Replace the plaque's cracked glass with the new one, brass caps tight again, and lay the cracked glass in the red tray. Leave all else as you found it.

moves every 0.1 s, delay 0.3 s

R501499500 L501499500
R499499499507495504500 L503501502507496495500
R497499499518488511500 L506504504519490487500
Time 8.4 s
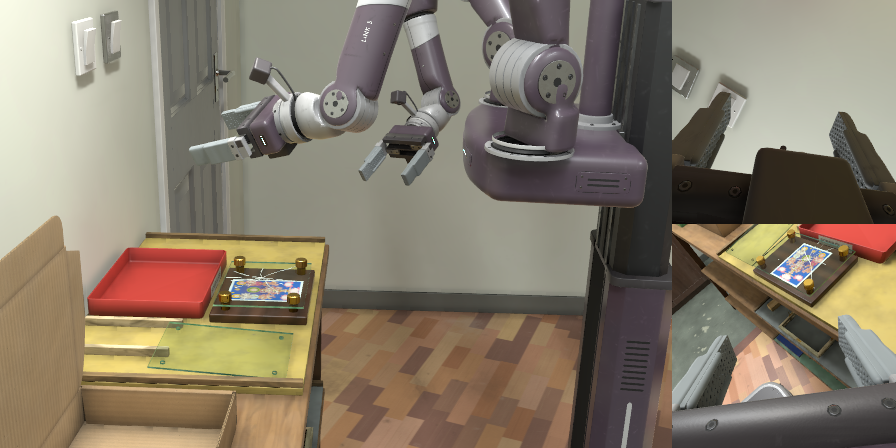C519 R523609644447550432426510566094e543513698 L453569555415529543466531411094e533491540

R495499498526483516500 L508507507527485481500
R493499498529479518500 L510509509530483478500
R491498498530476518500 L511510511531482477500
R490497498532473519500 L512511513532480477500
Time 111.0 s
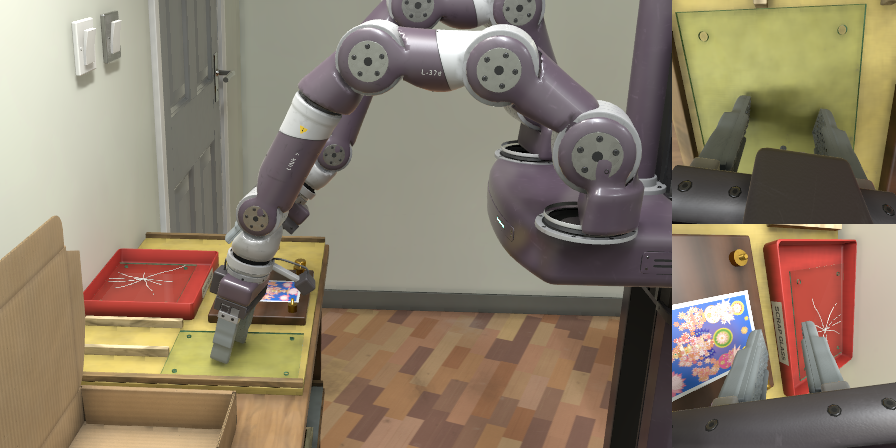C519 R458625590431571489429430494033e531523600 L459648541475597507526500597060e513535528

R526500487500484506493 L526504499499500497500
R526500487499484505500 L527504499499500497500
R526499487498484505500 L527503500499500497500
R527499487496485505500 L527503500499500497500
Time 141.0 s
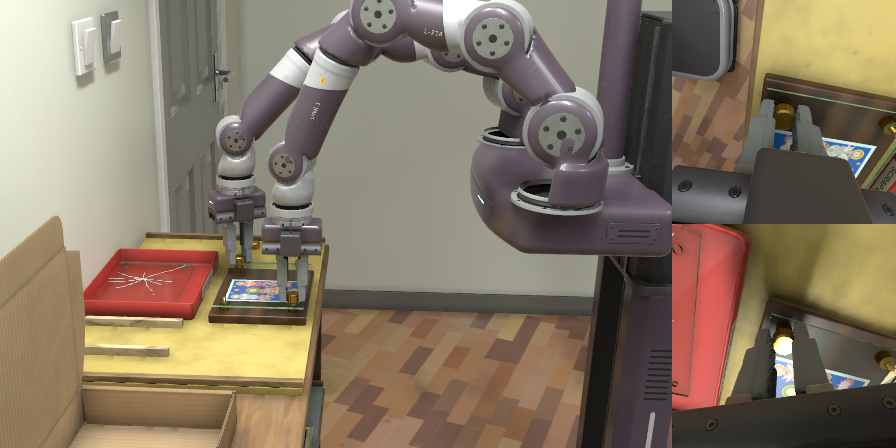C519 R456640613500600500594500533019e509539622 L483640572500600500401500513020e518524560

R500501499500556500500 L501501500500556500500
R500501499500556500500 L501501500500556500500
R500501499501557500500 L501501500500557499500
R500501499501556500500 L501501500500556499500
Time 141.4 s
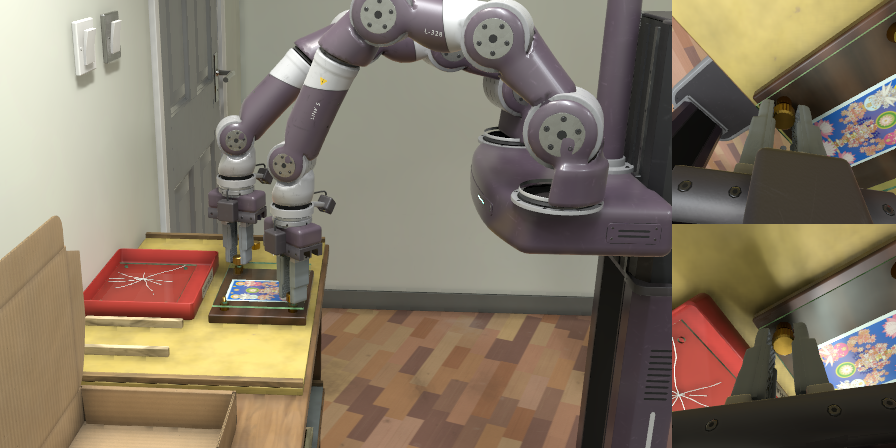C519 R456640613500600500593500463019e509539622 L483640572500600500435500576020e518524560

R500501499500556500500 L501501500500556499500
R500501500500556501500 L501501500500556500500
R500501500501557501500 L501501500501557500500
R500501500501557501500 L501501500501557499500
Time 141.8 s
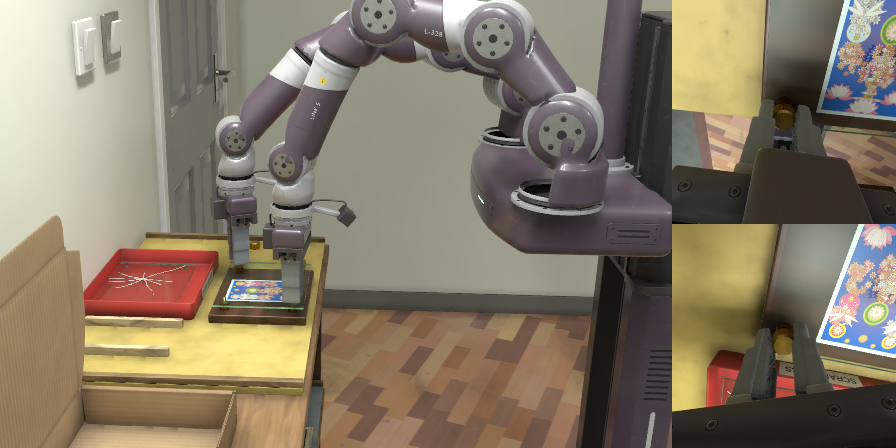C519 R456640613501600500526500403019e509540622 L483640572500600500521500598020e518524560

R500501500500556500500 L501501500500556499500
R500501500500556500500 L501500500500556500500
R500501500501557500500 L501500500500557500500
R500501501501556500500 L501500500500556500500
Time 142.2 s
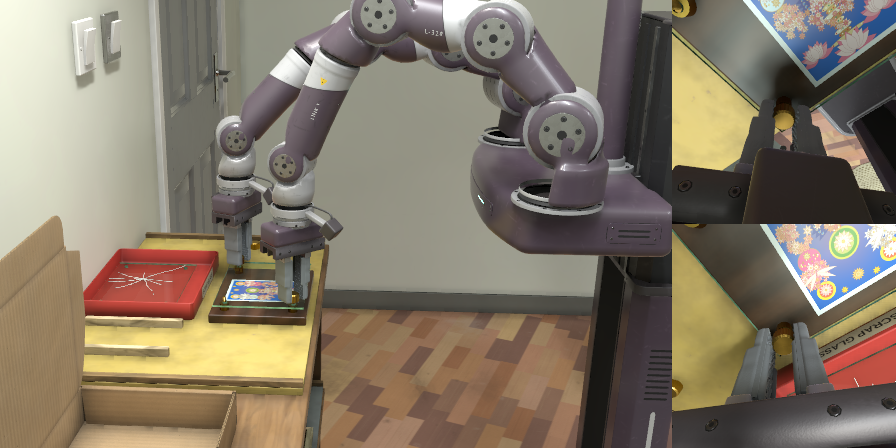C519 R456640613500600500446500416019e509539622 L483640572500600500587500550020e518524560

R500501501501556500500 L501500500500556499500
R500501501501556501500e497499500 L501500500500555499500e500502500
R501501501501556501500 L501500500500555500500
R501501501500556500500 L501500500501556500500
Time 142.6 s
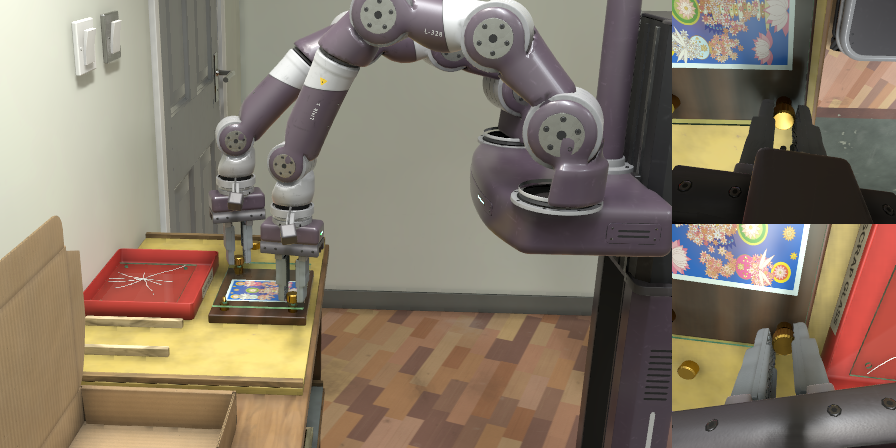C519 R456640613500600500404500473019e509540622 L483640572499600500598501480020e518524560

R501501501500556500500 L501500500501556499500
R501501501501552500500 L501500500500552499500
R501501500501533500500 L501500500500532500500
L501500500500512500500
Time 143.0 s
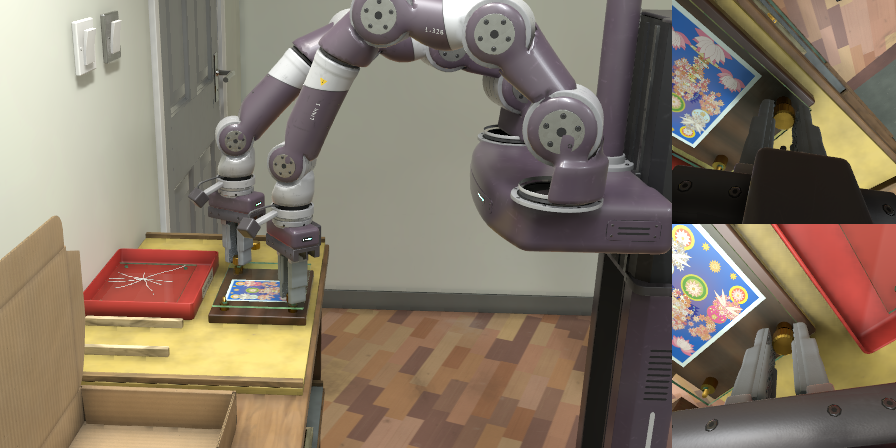C519 R455640613500600500421500561019e509539622 L483640572500600500542500409020e518524560

L501500500500502500500
hold
R501501500500500500512 L501500500500499500511
hold
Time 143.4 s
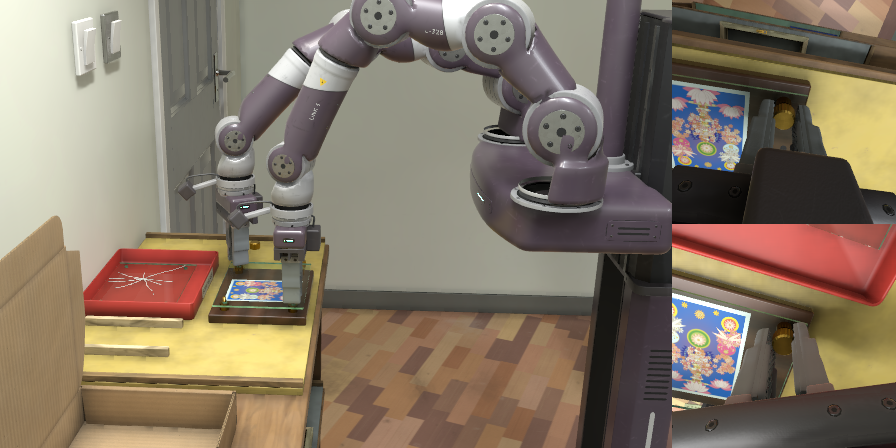C519 R455640613500600500460500592019e509539622 L483640572500600500494500400020e518524560

hold
hold
R502498500501496501500 L501499500500496500500
R501498500500477501500 L501499500500477500500
